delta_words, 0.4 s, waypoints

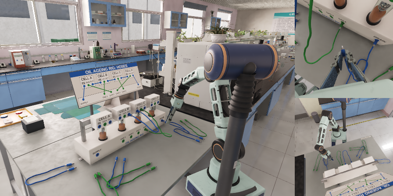R 157 594 1170, -31 95 -1, -2 0 100, 12. Base. Camera 727, 1 34 94, 100 -2 0

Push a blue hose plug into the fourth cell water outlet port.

R left 15 up 50 away 71 cw 31 tipleft 1 close 12 B500500500
